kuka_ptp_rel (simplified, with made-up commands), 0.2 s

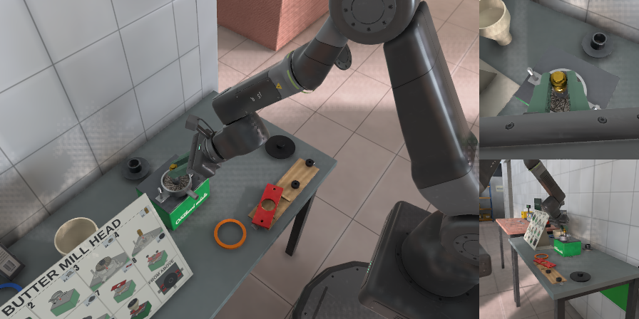R joints -1 48 88 98 19 64, 665 90 163, 68 33 -66, 44 -90 0, 19. Torso joints 412. Base. Camera 284 481 868, 29 -55 -78, -87 -50 3

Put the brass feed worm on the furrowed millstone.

PTP_REL {A1 0.16, A2 0.36, A3 0.08, A4 1.12, A5 0.18, A6 -1.30}
GRIP(0.4)
